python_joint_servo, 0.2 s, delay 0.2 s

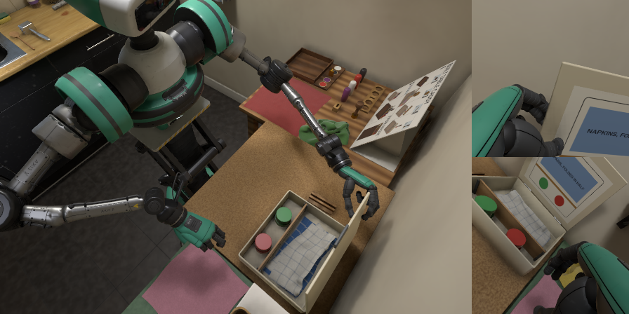R joints 23 83 -48 137 27 -48 57, 393 -224 151, 13 0 -99, 95 27 13, 44, tips 15 17 125, 23 76 126, 7 76 126, -10 40 66, -22 39 60. L joints 46 30 -50 72 34 -6 69, 692 78 213, 44 -77 -47, -88 -26 -39, 18, tips 15 -32 124, 24 -67 125, 7 -62 125, -10 -40 66, -22 -39 60. Torso joints 322. Base. Camera 632 -310 926, -39 38 -84, 76 64 -7
right.servo_j([0.406, 1.444, -0.829, 2.394, 0.464, -0.831, 0.991])
right.gripper.move(0.044)
right.move_thumb(0.015, 0.017, 0.125)
right.move_index(0.023, 0.076, 0.126)
right.move_middle(0.007, 0.076, 0.126)
right.move_ring(-0.010, 0.040, 0.066)
right.move_little(-0.022, 0.039, 0.060)
left.servo_j([0.809, 0.521, -0.875, 1.262, 0.595, -0.106, 1.197])
left.gripper.move(0.018)
left.move_thumb(0.015, -0.032, 0.124)
left.move_index(0.024, -0.067, 0.125)
left.move_middle(0.007, -0.062, 0.125)
left.move_ring(-0.010, -0.040, 0.066)
left.move_little(-0.022, -0.039, 0.060)
torso.move(0.322)
base.move(0.000, 0.000, 0.000)

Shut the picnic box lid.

right.move_ring(-0.010, 0.040, 0.065)
left.servo_j([0.820, 0.717, -1.093, 1.379, 0.586, 0.228, 1.162])
left.gripper.move(0.008)
left.move_thumb(0.015, -0.036, 0.123)
left.move_index(0.024, -0.061, 0.125)
left.move_middle(0.006, -0.059, 0.124)
left.move_ring(-0.010, -0.040, 0.063)
left.move_little(-0.021, -0.039, 0.056)
